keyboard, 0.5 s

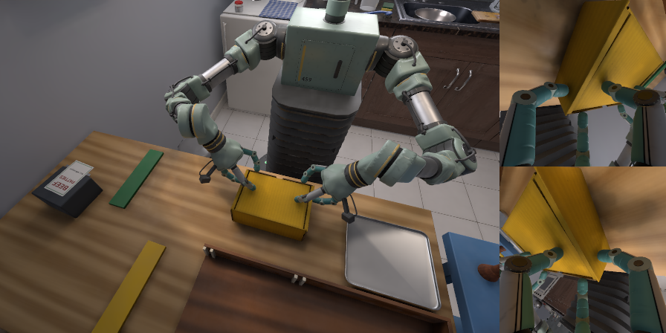R -5 555 388, 54 83 -12, -22 28 93, 59, tips 0 -41 146, 29 17 145, -32 18 146. L 163 555 335, -51 83 21, -72 -28 -64, 58, tips 0 41 146, 28 -16 143, -33 -19 145. Base. Camera 630, 0 79 61, 100 0 0

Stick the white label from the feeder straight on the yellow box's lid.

R> a11 r54 w4 z15 thumb 0 -7 1 index 11 6 2 middle -10 6 1 L> d11 r54 s3 z16 thumb 0 7 1 index 11 -6 5 middle -8 -4 1
